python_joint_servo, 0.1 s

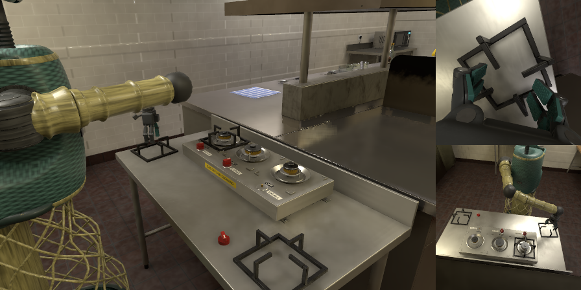R joints 91 -21 75 82 -87 -76 -53, 479 460 902, 1 0 -100, 41 91 0, 89. Torso joints 706. Base. Camera 326 -1075 1475, 30 87 -38, 94 -33 -3
arm.servo_j([1.592, -0.370, 1.315, 1.428, -1.519, -1.318, -0.929])
arm.gripper.move(0.089)
torso.move(0.706)
base.move(0.000, 0.000, 0.000)

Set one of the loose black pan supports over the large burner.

arm.servo_j([1.587, -0.369, 1.298, 1.431, -1.523, -1.303, -0.927])
torso.move(0.704)
base.move(0.000, 0.000, -0.001)
